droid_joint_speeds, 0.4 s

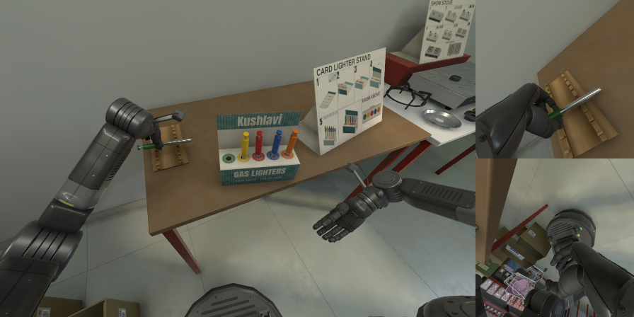R joints 36 86 -66 97 143 -73 53, 277 -314 -22, -29 95 8, 4 10 -99, 29, tips 15 25 125, 21 69 126, 4 69 125, -13 69 121, -27 72 109. L joints 61 19 -40 91 18 -92 44, 626 137 58, 7 2 -100, -99 -13 -7, 5, tips 15 -32 123, 16 -61 124, 7 -44 69, -10 -40 61, -21 -40 56. Torso joints 208. Base. Camera 138 -20 491, 64 -16 -75, -21 -98 3

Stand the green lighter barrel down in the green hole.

[0.00, 0.00, 0.00, 0.00, 0.00, 0.00, 0.00, 0.69, 0.000, 0.000, 0.000, 0.000, 0.000, 0.000, 0.000, 0.000, 0.000, 0.000, 0.000, 0.000, 0.000, 0.000, 0.000, -0.04, 0.19, -0.36, 0.72, -0.47, 0.18, -0.11, 1.00, 0.000, 0.000, 0.000, 0.000, 0.000, 0.000, 0.000, 0.000, -0.008, 0.000, -0.001, -0.007, -0.001, -0.003, -0.006, -0.001, 0.000, 0.000, 0.000]
